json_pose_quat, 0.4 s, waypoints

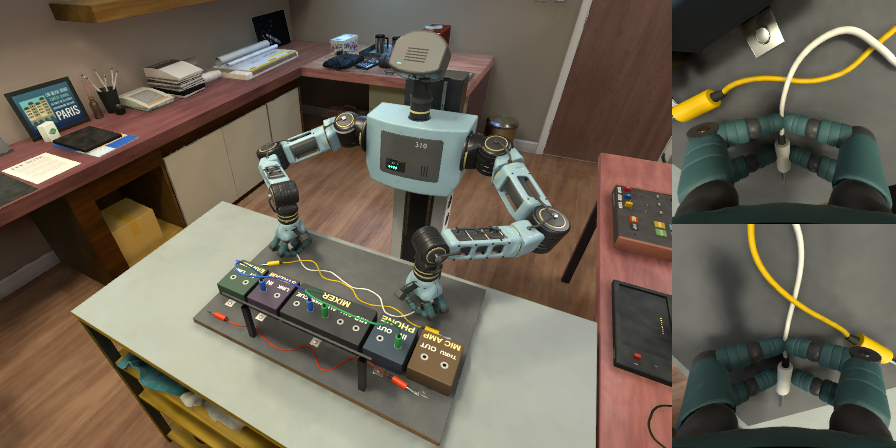R 456 -234 10, 0 1 -100, 92 -40 0, 0, tips 19 -6 109, 19 8 109, -19 14 109, -19 -14 109. L 495 183 9, 0 0 -100, -46 -89 0, 0, tips 19 6 108, 19 -7 108, -19 -13 108, -19 11 108. Base. Camera 1132 319 777, -68 -40 -61, -48 88 -4
{"right": {"position": [0.456, -0.234, 0.010], "rotation": [0.002, -0.838, -0.546, -0.003], "gripper": 0.000, "thumb": [0.019, -0.006, 0.109], "index": [0.019, 0.008, 0.109], "middle": [-0.019, 0.014, 0.109], "ring": [-0.019, -0.014, 0.109]}, "left": {"position": [0.495, 0.183, 0.009], "rotation": [0.001, 0.972, -0.236, 0.003], "gripper": 0.000, "thumb": [0.019, 0.006, 0.108], "index": [0.019, -0.007, 0.108], "middle": [-0.019, -0.013, 0.108], "ring": [-0.019, 0.011, 0.108]}, "base": [0.000, 0.000, 0.000]}

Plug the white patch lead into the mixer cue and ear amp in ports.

{"right": {"position": [0.457, -0.235, 0.005], "rotation": [0.002, -0.838, -0.546, 0.002], "thumb": [0.019, 0.008, 0.096], "index": [0.019, -0.012, 0.089], "middle": [-0.019, -0.006, 0.091], "ring": [-0.019, 0.007, 0.091]}, "left": {"position": [0.495, 0.184, 0.007], "rotation": [0.001, 0.972, -0.236, 0.000], "thumb": [0.019, -0.007, 0.097], "index": [0.019, 0.012, 0.090], "middle": [-0.019, 0.006, 0.091], "ring": [-0.019, -0.008, 0.091]}}
